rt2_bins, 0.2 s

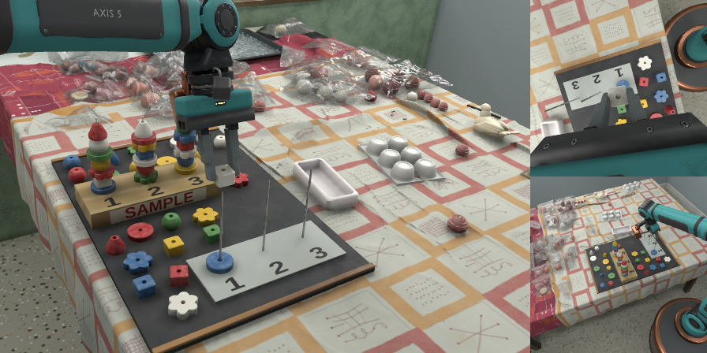R 539 209 205, 6 -33 -94, -99 -16 0, 29. Camera 337 -487 636, 31 80 -52, 94 -33 7

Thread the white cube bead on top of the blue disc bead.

0 128 128 123 128 128 132 208
